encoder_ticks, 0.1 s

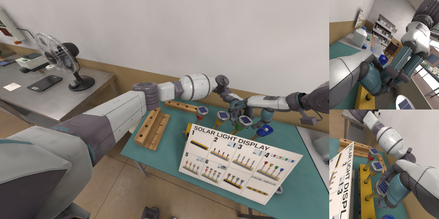R joints 131 68 -124 122 94 -39 -5, 582 -224 267, 0 -1 -100, 57 82 -1, 65, tips 21 15 153, 34 100 155, 9 101 155. L joints 84 8 -80 60 138 -80 -18, 590 -223 224, -89 -11 -43, -12 99 -1, 21, tips 22 -29 153, 23 -85 155, 9 -56 78. Torso joints 520. Base. Camera 159 28 691, 62 23 -75, 35 -94 0
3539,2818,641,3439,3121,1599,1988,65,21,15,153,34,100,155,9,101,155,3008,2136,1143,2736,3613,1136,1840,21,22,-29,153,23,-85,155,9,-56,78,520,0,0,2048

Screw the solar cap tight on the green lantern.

3467,2813,727,3389,3282,1542,1718,65,21,15,153,34,100,155,9,101,155,3010,2137,1144,2738,3614,1137,1842,6,26,-60,144,28,-55,145,9,-56,78,519,0,0,2048
